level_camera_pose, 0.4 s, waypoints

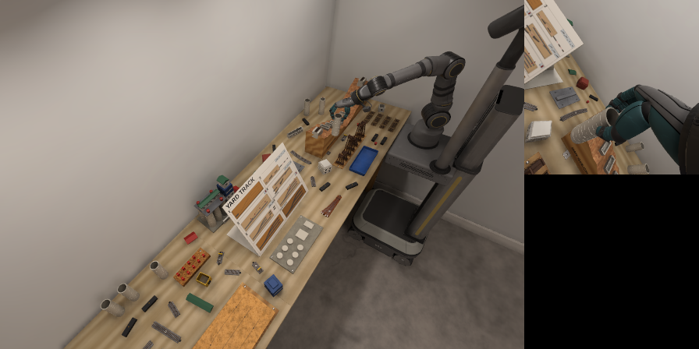R 292 786 996, -11 99 5, -93 -12 33, 29, tips 13 18 104, 18 59 105, 3 60 106. Base. Camera 1091, -6 76 65, 100 8 0
R573696499489599505407488533029t500500500i500500500m500500500 B500500500

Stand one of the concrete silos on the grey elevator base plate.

R574702485488599503405488527015t501510498i500494499m500495499 B500499500
